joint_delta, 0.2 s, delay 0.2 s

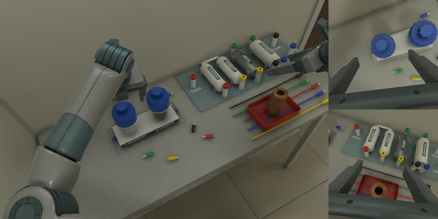R joints 58 45 -45 132 -131 97 52, 623 -209 243, 65 15 -75, 22 -98 0, 96. L joints 90 49 -77 98 -105 91 -139, 709 328 255, 34 5 -94, -9 -99 -8, 116. Torso joints 705. Base. Camera 167 351 893, 57 -16 -80, -39 -92 -9

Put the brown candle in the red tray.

done
